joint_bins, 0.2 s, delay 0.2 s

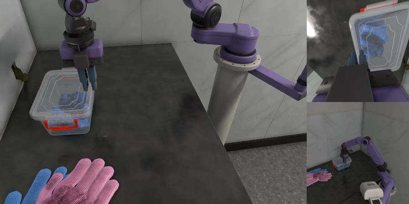R joints 42 -43 35 87 1 59 -61, 526 -72 110, -2 2 -100, 88 -47 -2, 11. Camera 680 451 495, -44 -62 -65, -83 56 2

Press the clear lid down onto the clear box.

131 124 121 137 127 119 131 1
